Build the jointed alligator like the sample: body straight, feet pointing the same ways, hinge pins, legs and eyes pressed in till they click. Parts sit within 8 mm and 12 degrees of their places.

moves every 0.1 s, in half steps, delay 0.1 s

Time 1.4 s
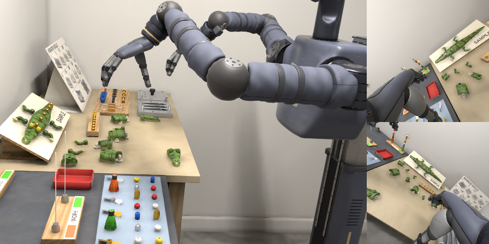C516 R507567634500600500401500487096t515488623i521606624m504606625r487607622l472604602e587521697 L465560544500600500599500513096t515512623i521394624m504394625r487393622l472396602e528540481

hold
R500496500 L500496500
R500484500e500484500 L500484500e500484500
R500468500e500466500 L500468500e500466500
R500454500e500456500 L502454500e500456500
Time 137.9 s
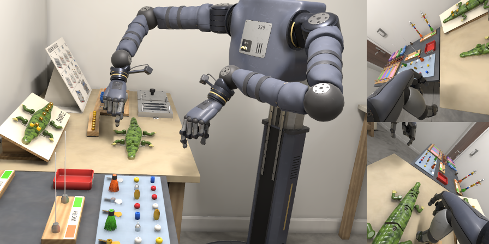C516 R450608612500600499487499401041t515506621i515581617m507544574r490540566l478539559e468524706 L517602549500600500581500559034t515487624i515420625m506457574r490459566l479461560e590553503

R447514601498572502500i501491491
R445514600498572502500t501511491i501490498
R444514602500572502500t501511497i501492500
R444514602500572502500t501510499i501495500
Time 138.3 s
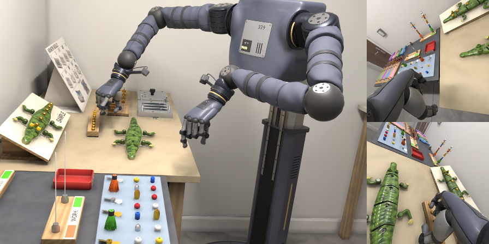C516 R438612634498600498438497421021t516520607i517570608m507544574r490540566l478539559e478525720 L517602549500600500581500559034t515487624i515420625m506457574r490459566l479461560e590553503

R445516600500574502500t500501499i500499499
R445518598500572502500t500499499i501497499m500500498r500500498l501501499
R450516591500566502500t500499500i500498500m500500501r499500500l501500500
R457516578500558502500t500503500m500500501r500500501
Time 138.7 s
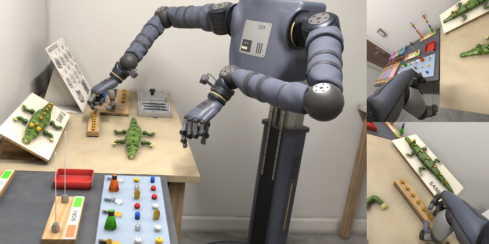C516 R426615656497600499407496462017t517523606i518567607m507544573r490540565l479539559e483524725 L517602549500600500581500559034t515487624i515420625m506457574r490459566l479461560e590553503

R468512556500542500500t501504500r500500501
R482508534500524500500t500501500i500498500
R491504515502512500500t500502499i500496499m500500498r500501498l500501498
Rt500500499i500499500m499500500r500501500l500501500
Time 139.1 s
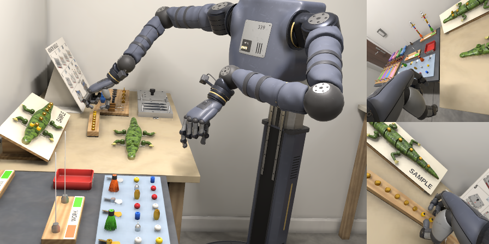C516 R422617664496600499401496484013t517526606i518565608m507543574r490540566l479539559e483524726 L517602549500600500581500559034t515487624i515420625m506457574r490459566l479461560e590553503

R500500500500500500500t500502500i500501500r500500501l500500501
Rm500500501r500500501
hold
hold
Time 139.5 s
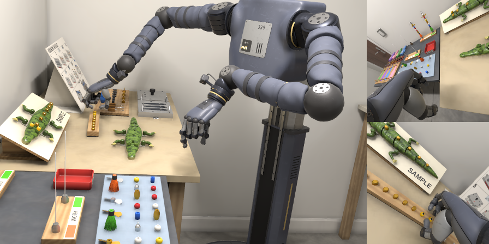C516 R421617664496600499401496484012t517528606i518566608m506543574r490540566l479539560e483524726 L517602549500600500581500559034t515487624i515420625m506457574r490459566l479461560e590553503

R497506495
R491514492
R491524492e485510483
R495528495e485508483
R496522497
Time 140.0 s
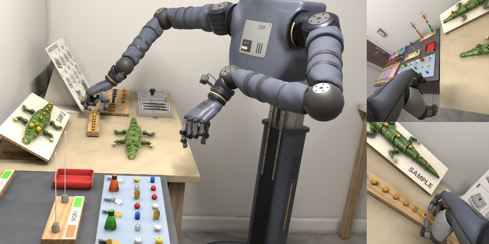C516 R420621663496600499401496483012t517528606i518566608m506543574r490541566l479539560e480526723 L517602549500600500581500559034t515487624i515420625m506457574r490459566l479461560e590553503

R500514500
hold
hold
hold
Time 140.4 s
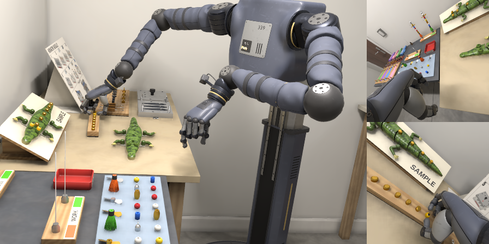C516 R420623663496600499401496483011t517528606i518566608m506543574r490541566l479539560e479527722 L517602549500600500581500559034t515487624i515420625m506457574r490459566l479461560e590553503

hold
R500502500
Rt500504500i500496500
Ri500495500
Rt501504500
R498502500i501495500
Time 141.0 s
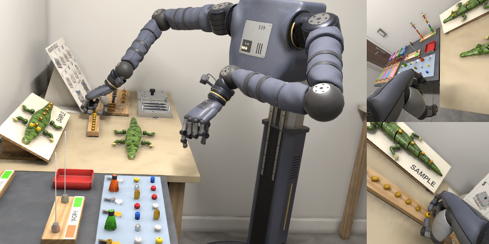C516 R420624663496600499401496484008t517530606i518563608m506543574r490541566l479539560e479527722 L517602549500600500581500559034t515487624i515420625m506457574r490459566l479461560e590553503

Rt501502500i501495500
Rt500502500i501495500
R500504500t500503500i500495500
Rt500499500i500499500
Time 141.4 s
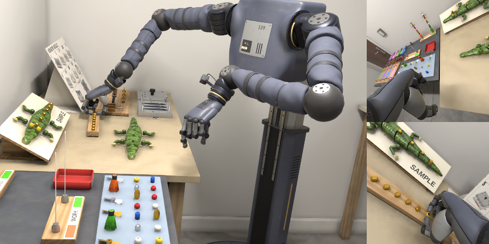C516 R420624663496600499401496484003t518533606i519558608m506543574r490541566l479539560e479527722 L517602549500600500581500559034t515487624i515420625m506457574r490459566l479461560e590553503

Rt500502499i500498499m500500499r500500499l500500498
R500502500t501504498i501496497m500500497r500500497
R500502500t501505498i501495497l501500497
R500502500t500506498i501494497m500500497r500500497l501501497
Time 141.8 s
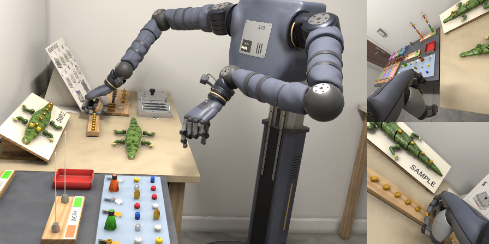C516 R420624663496600499401496484002t518534606i519557607m506543573r490540565l479539559e479527722 L517602549500600500581500559034t515487624i515420625m506457574r490459566l479461560e590553503

Rm500500497r500500497
R500504500t500505498m500500497r500500497l501500498
Rm500500497r500500497l500500498
hold
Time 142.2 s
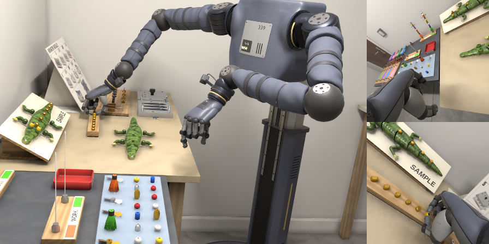C516 R420624663496600499401496484001t518534606i518557607m507544569r490540561l479540555e479527722 L517602549500600500581500559034t515487624i515420625m506457574r490459566l479461560e590553503

Rm500500497r500500497l500500498
R500502500
R500492500m500500497r500501498l500501498
R500482500
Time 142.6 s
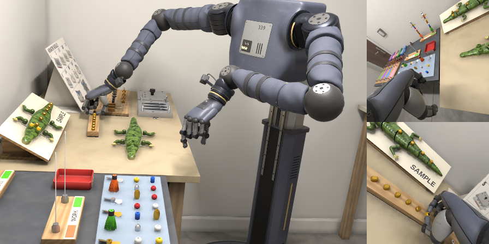C516 R420623663496600499401496483001t518534606i518557608m507544565r490540558l479540553e480527722 L517602549500600500581500559034t515487624i515420625m506457574r490459566l479461560e590553503

R503472496500498500500
R508468491500494500500m500501498r499501499l500501499
R514474478500488500500
R520484465500482500500
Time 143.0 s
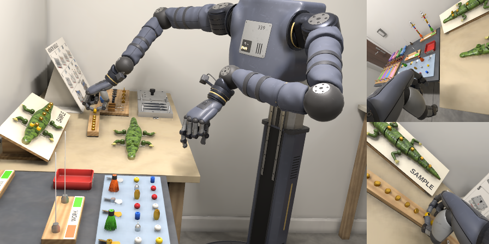C516 R421617661496600499402496479002t518534606i518557608m507544563r490542557l478541551e481525724 L517602549500600500581500559034t515487624i515420625m506457574r490459566l479461560e590553503

R534494441500468500500m500501500r500501499
R546500418500456500500
R556500410500450500500
R558500406500448500500
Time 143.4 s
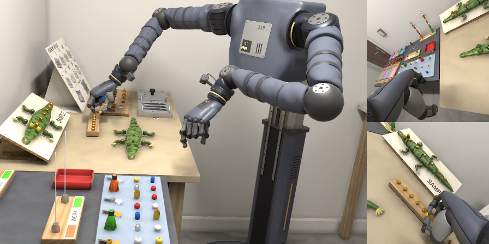C516 R429617648496600499410496456002t518534606i518557608m507545563r490542556l478542551e480526722 L517602549500600500581500559034t515487624i515420625m506457574r490459566l479461560e590553503

R559500404498448500500e473506467
R557500404498448500500
R554500406500448500500
R556502406500448498500
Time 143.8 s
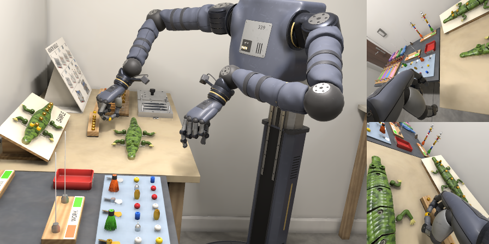C516 R443617624497600497438496422002t518534606i518557608m507545563r490542556l478542551e473528713 L517602549500600500581500559034t515487624i515420625m506457574r490459566l479461560e590553503

R557500404500448500500
R557500404500448500500e459494428
R558500406500448500500e458486414
R556500406500450500500
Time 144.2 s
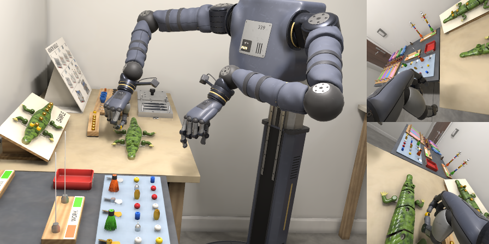C516 R455617604498600497473496404002t518534606i518557608m507545563r490542556l478542551e464528697 L517602549500600500581500559034t515487624i515420625m506457574r490459566l479461560e590553503

R556500410500452498500
R548500417500454498500
R535498439498466500500e483472418
R520498463498480502500e495496459
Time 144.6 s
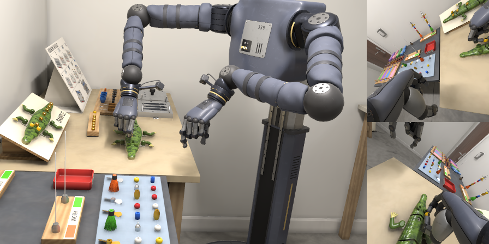C516 R465617587500600497503497400002t518534606i518557608m507545563r490542556l478542551e459522679 L517602549500600500581500559034t515487624i515420625m506457574r490459566l479461560e590553503

R512500486500490500500e499504484
Re499500492
hold
hold
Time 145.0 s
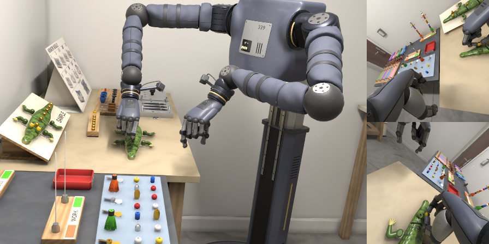C516 R467617585500600496509496400002t518534606i518557608m507545563r490542556l478542551e458522673 L517602549500600500581500559034t515487624i515420625m506457574r490459566l479461560e590553503

hold
R500500500
R506506501
R514514502
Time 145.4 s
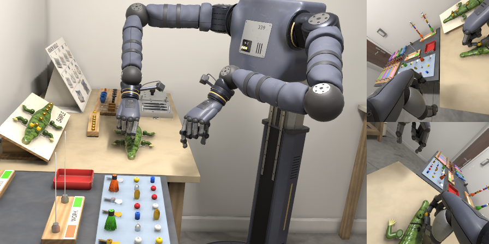C516 R467617584500600496509496400002t518534606i518557608m507545563r490542556l478542551e458522673 L517602549500600500581500559034t515487624i515420625m506457574r490459566l479461560e590553503

R514518502
R508518501
R502512500
hold
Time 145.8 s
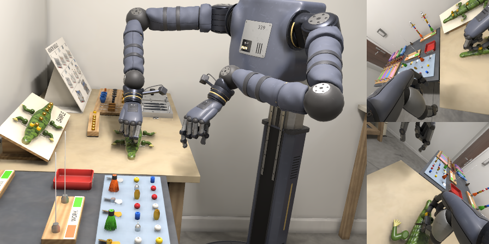C516 R469621585500600496509496400002t518534606i518557607m507545563r490542556l478542551e458526674 L517602549500600500581500559034t515487624i515420625m506457574r490459566l479461560e590553503

hold
R500494500
R500488500
R500488500
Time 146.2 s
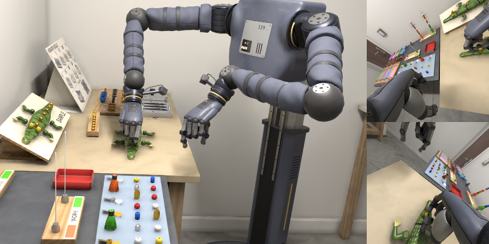C516 R469620585500600496509496400002t518534606i518557608m507545563r490542556l478542551e458525674 L517602549500600500581500559034t515487624i515420625m506457574r490459566l479461560e590553503

hold
hold
hold
R496494499
R492488499
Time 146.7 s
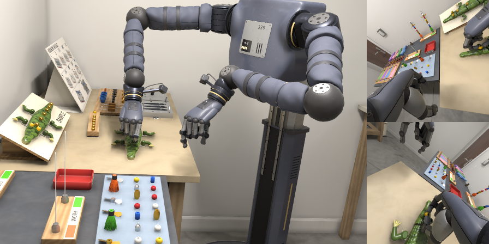C516 R469619585500600496509496400002t518534606i518557608m507545563r490542556l478542551e458525674 L517602549500600500581500559034t515487624i515420625m506457574r490459566l479461560e590553503

R486490498
R484496497e499490496
R488498498
hold
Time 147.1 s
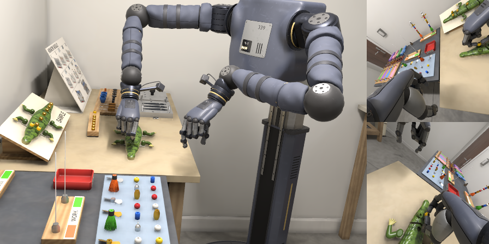C516 R466617584500600496509496400002t518534606i518557608m507545563r490542556l478542551e458522673 L517602549500600500581500559034t515487624i515420625m506457574r490459566l479461560e590553503

hold
hold
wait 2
R502500500
hold
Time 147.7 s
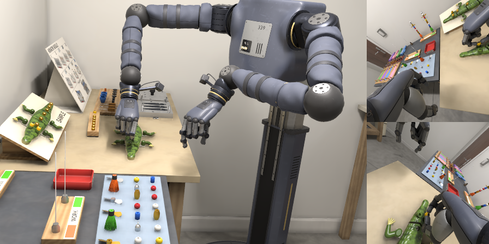C516 R466617584500600496509496400002t518534606i518557608m507545563r490542556l478542551e458522673 L517602549500600500581500559034t515487624i515420625m506457574r490459566l479461560e590553503

hold
hold
R512508502
R520516503
R516520503
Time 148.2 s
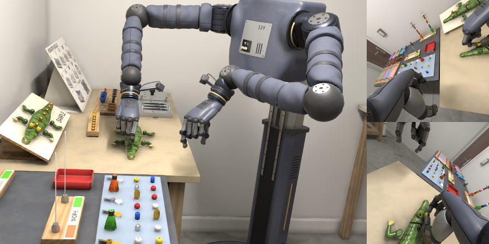C516 R468618585500600496509496400002t518534606i518557608m507545563r490542556l478542551e458525674 L517602549500600500581500559034t515487624i515420625m506457574r490459566l479461560e590553503

R506518501
hold
R500504500
hold
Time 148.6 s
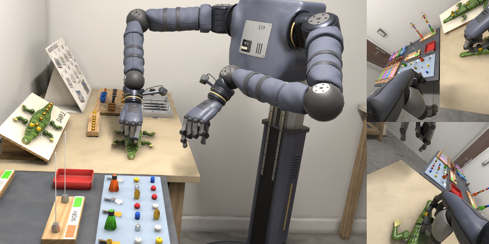C516 R469621585500600496509496400002t518534606i519557607m507545563r490542556l478542551e458527674 L517602549500600500581500559034t515487624i515420625m506457574r490459566l479461560e590553503

hold
hold
R500500500
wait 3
Rt500503499i501496499
Rt500501500i500499500
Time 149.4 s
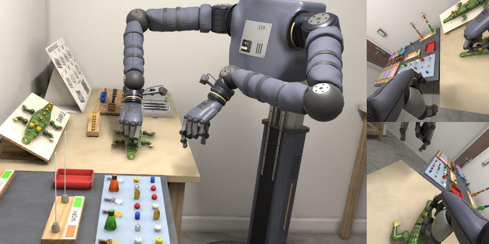C516 R469621584500600496509496400002t518534606i518557607m507545563r490542556l478542551e458527674 L517602549500600500581500559034t515487624i515420625m506457574r490459566l479461560e590553503

Rt500499500i500501500
Rt500497500i499503500
Rt500496500i499504499
Rt500494500i499507500m500499502r500499501l500499501
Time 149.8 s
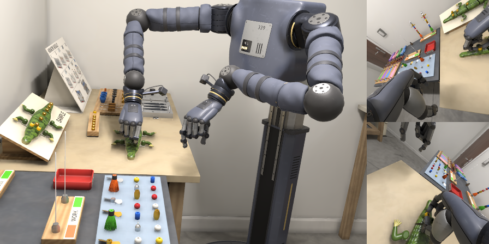C516 R469621585500600496509496400004t518533606i518558608m507545563r490542556l478542551e458527674 L517602549500600500581500559034t515487624i515420625m506457574r490459566l479461560e590553503

Rt500497500m500499505r500497503l500499504
Rm500500506r500498506l500499503
Ri500501500m500500506l501499505
R500496502m500500506r500500503l501499504
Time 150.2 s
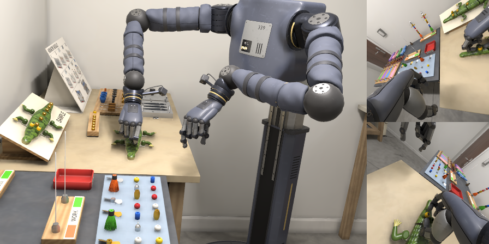C516 R469621585500600496509496400012t518528606i517565608m507545568r490540560l478540554e458527674 L517602549500600500581500559034t515487624i515420625m506457574r490459566l479461560e590553503

R499492504m500499505r500500502l501499504
R499486504r500500502
R502484502r500500502
R502488498r500500502l500500501
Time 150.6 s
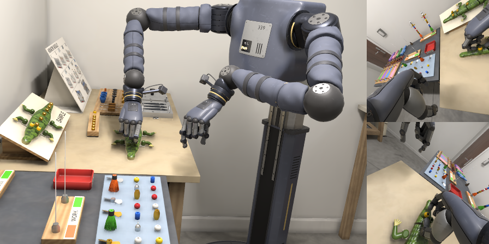C516 R469619585500600496509496400011t518528606i518565608m507544574r490540564l479539559e458525675 L517602549500600500581500559034t515487624i515420625m506457574r490459566l479461560e590553503

R501494496r500500502
hold
hold
hold
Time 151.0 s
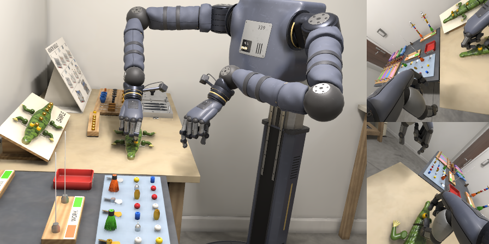C516 R469618585500600496509496400011t518528606i518565608m507544574r490540566l479539559e458525675 L517602549500600500581500559034t515487624i515420625m506457574r490459566l479461560e590553503

Rt500505500i501495500
hold
hold
Ri500495500
Rt500501500i500495500
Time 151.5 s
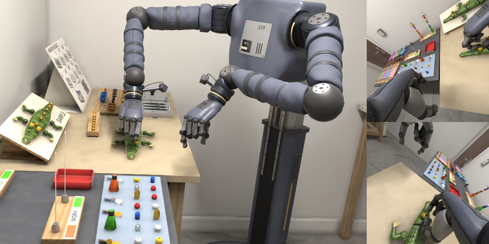C516 R469618585500600496509496400004t518533606i519560608m507544574r490540566l479539559e458525675 L517602549500600500581500559034t515487624i515420625m506457574r490459566l479461560e590553503

Rt500502500i500495500
Rt500503500i501495500
Rt500503500i501495500
Rt500503500
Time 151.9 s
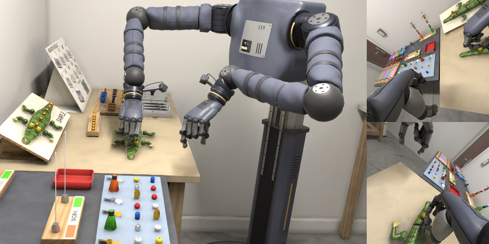C516 R469618585500600496509496400000t518535606i519555608m507544574r490540566l479539559e458525675 L517602549500600500581500559034t515487624i515420625m506457574r490459566l479461560e590553503

Rt500503500
R502500500t500503500i500499500
R502502500t500504500
R500508500t500504500
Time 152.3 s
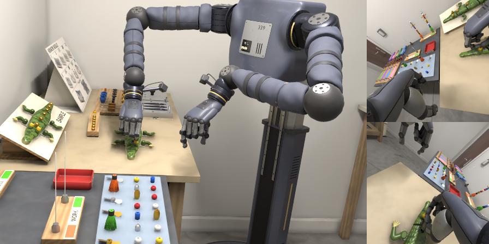C516 R470618585500600496509496400000t518539607i519552608m507544574r490540566l479539559e458525675 L517602549500600500581500559034t515487624i515420625m506457574r490459566l479461560e590553503

R500512500t500501499i500498499
R500514502t500502498i500497498m500500498r500501498l500500498
R499520506t501511493i502488492m500500497
R501524508t504522485i505479484m500500497r500500497l501500497
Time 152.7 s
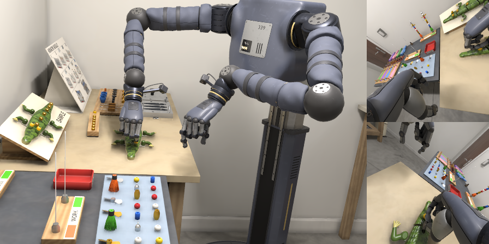C516 R470619584500600495509495401000t517540605i519551607m507544573r490540565l478539559e458526675 L517602549500600500581500559034t515487624i515420625m506457574r490459566l479461560e590553503

R498528512t506530476i507473476m500500497r500500497
R498532512502500498500t506529476m500500497r500500497l501501498
Rm500500497r500500497l500500498
R498530510i507473476m500500497r500500497l500500498
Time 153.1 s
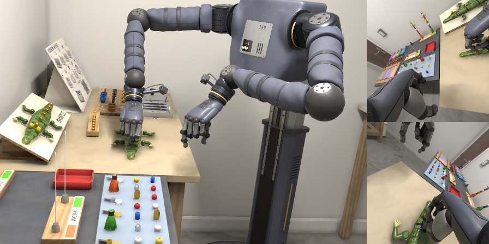C516 R470620585500600494509494401000t517541604i520551606m507544569r490541562l479539556e458527675 L517602550500600500581500559034t515487624i515420625m506457574r490459566l479461560e590553503

Rm500500497l500500498
Rm500500497r500501497l500501498
R499524506t506526478i506474478
R500510502t504516489i504483489m500500502r500500502l501500501
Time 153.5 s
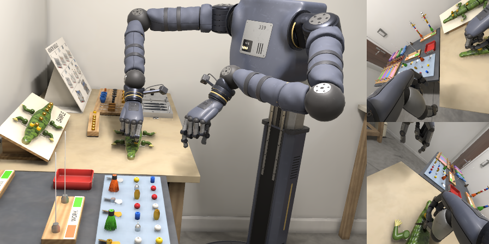C516 R470620585500600494509494401000t517542604i520552606m507544565r490541558l479540553e458527675 L517602550500600500581500559034t515487624i515420625m506457574r490459566l479461560e590553503

R500496500t501500499i500500499m500500505r500499506l501498503
R499486504502502500500t501492502i499509502m500500506l500499505
R491478517500508500500
R479482541500520500500t500487503i498513502r500500502l500500503
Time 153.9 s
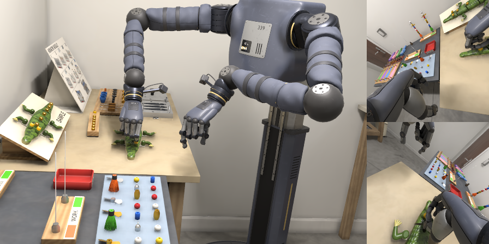C516 R469618585500600496508496400000t518538605i519556607m507544570r490540563l479539557e459526678 L516602549500600500581500559034t515487624i515420625m506457574r490459566l479461560e590553502

R465492565500532500500m499500504r500500502
R453500587500542500500i499505500l500500502
R443502598500548500500t500498499
R440502604500550500500r500500501
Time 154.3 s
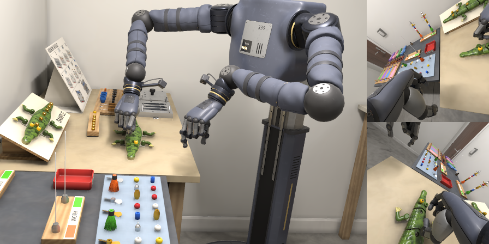C516 R463616598500600496487496401012t518528607i517566608m506543574r490540565l479539559e463529693 L517602549500600500581500559034t515487624i515420625m506457574r490459566l479461560e590553503

R442500602500550500500
R442502602500552500500
R442502602500552500500
R442502604500552500500
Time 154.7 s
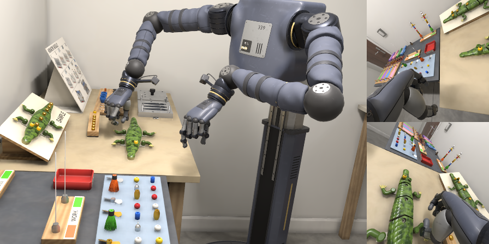C516 R448616623498600496446496416012t518528606i517566608m506544574r490540566l478539560e475529716 L517602549500600500581500559034t515487624i515420625m506457574r490459566l479461560e590553503

R442502604500550500500
R442502602500550500500
R442502602502552500500
R442502602502552500500
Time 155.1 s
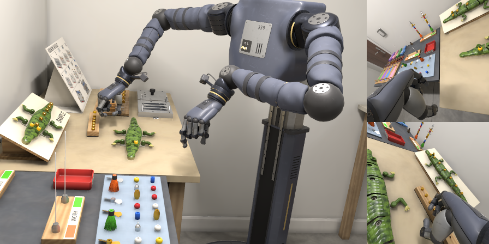C516 R435617646497600497419496442012t518528606i517566608m506544574r490540566l478539560e482525725 L517602549500600500581500559034t515487624i515420625m506457574r490459566l479461560e590553503

R443502598500550502500
R448502591500546500500
R457500574502536500500
R471500550502524500500
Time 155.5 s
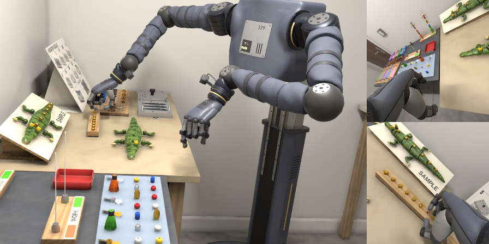C516 R424617666496600498404496474012t518528606i517566608m506544574r490540566l478539560e486523728 L517602549500600500581500559034t515487624i515420625m506457574r490459566l479461560e590553503

R483502528500514500500
R494500513500508500500
hold
hold
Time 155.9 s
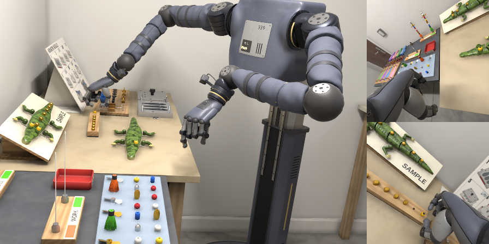C516 R420617672496600499401496484012t518528606i517566608m506544574r490540566l478539560e486522729 L517602549500600500581500559034t515487624i515420625m506457574r490459566l479461560e590553503

hold
R495508495
R489518490
R489526492
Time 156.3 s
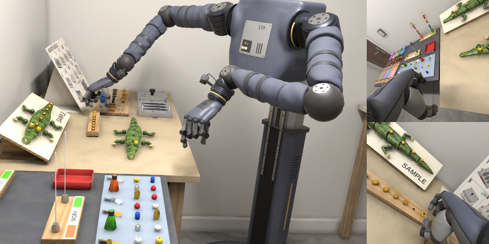C516 R419619671496600499401496484012t518528606i517566608m506544574r490540566l478539560e485524727 L517602549500600500581500559034t515487624i515420625m506457574r490459566l479461560e590553503

R493528495
R498524498
R502516500
hold
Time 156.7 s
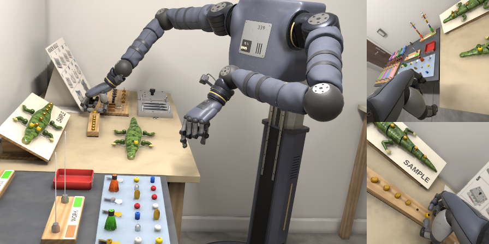C516 R418624670496600499401496484012t518528606i517566608m506544574r490540566l478539560e483526725 L517602549500600500581500559034t515487624i515420625m506457574r490459566l479461560e590553503

hold
Rt500503501i501496500
Rt500504501i501495500
hold
